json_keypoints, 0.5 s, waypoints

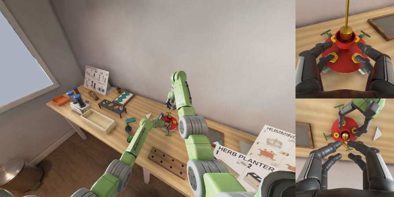R 653 -222 233, 1 -1 -100, 41 91 0, 13, tips 18 -15 146, 18 15 146, -18 16 146, -18 -16 147. L 633 -189 78, 47 -70 -53, -83 -56 0, 60, tips 18 38 147, 18 -38 147, -18 -38 147, -18 38 146. Base. Camera 115 -4 779, 76 -4 -64, -5 -100 0
{"right": {"points": [651.7, -221.4, 353.3, 645.7, -237.3, 233.4, 659.3, -207.0, 233.3], "thumb": [18.4, -14.6, 146.1], "index": [18.4, 14.5, 146.3], "middle": [-18.4, 15.7, 146.5], "ring": [-18.4, -15.7, 146.5]}, "left": {"points": [575.8, -105.0, 142.1, 599.7, -211.6, 78.3, 665.7, -167.1, 78.4], "thumb": [18.4, 38.1, 146.6], "index": [18.4, -37.5, 146.6], "middle": [-18.4, -38.2, 146.5], "ring": [-18.4, 38.2, 146.4]}, "base": [0.0, 0.0, 0.000]}

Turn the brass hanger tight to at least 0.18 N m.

{"right": {"points": [657.0, -217.1, 352.7, 667.4, -229.2, 232.7, 647.0, -205.0, 232.7], "thumb": [18.4, -13.6, 146.1], "index": [18.4, 13.5, 146.3], "middle": [-18.4, 14.6, 146.6], "ring": [-18.4, -14.1, 146.6]}, "left": {"points": [574.4, -106.3, 131.0, 598.7, -211.6, 65.2, 664.4, -165.9, 65.0], "thumb": [18.4, 38.3, 146.7], "index": [18.4, -37.8, 146.7], "middle": [-18.4, -46.0, 146.8], "ring": [-18.4, 39.9, 147.7]}, "base": [0.0, 0.2, 0.000]}
